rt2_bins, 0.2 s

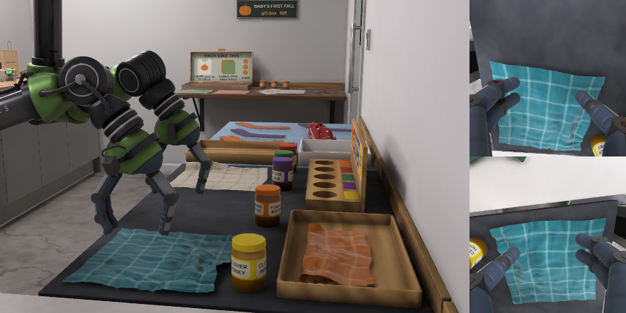R 385 -152 109, -1 0 -100, -100 2 1, 72, tips 0 -46 146, 12 44 147, -12 44 147. L 389 84 109, -1 1 -100, 100 -1 -1, 72, tips 0 45 145, 12 -44 147, -12 -44 147. Base. Camera 675 -931 399, -16 96 -21, 99 16 0

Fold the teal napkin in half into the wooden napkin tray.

0 128 130 120 128 128 128 109 128 128 128 128 128 128 128 128 128 128 125 120 128 128 128 109 128 128 128 128 128 128 128 128 128 128 128 128
